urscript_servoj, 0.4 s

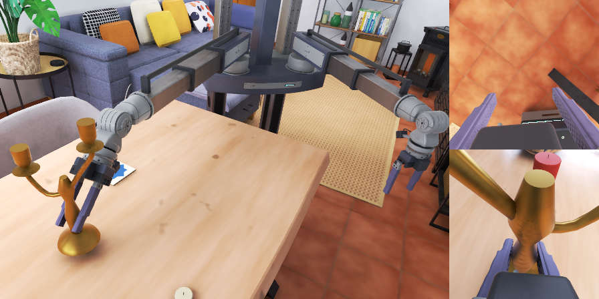R joints 37 204 204 3 -40 -3, 843 -768 859, 63 -44 -64, -58 -82 0, 31. L joints 0 155 187 0 -90 0, 794 169 774, 0 0 -100, 0 -100 0, 80. Torso joints 524. Camera 1369 -617 1380, -79 27 -55, 27 96 8
servoj([0.6533, 0.204, 0.204, 0.0500, -0.6952, -0.0607]) # right
rq_move(155) # right
servoj([0.0001, 0.155, 0.187, -0.0004, -1.5712, -0.0002]) # left
rq_move(0) # left
set_torso([0.524])

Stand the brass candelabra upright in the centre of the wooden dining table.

servoj([0.6538, 0.204, 0.204, 0.0501, -0.6910, -0.0611]) # right
rq_move(255) # right
set_torso([0.517])
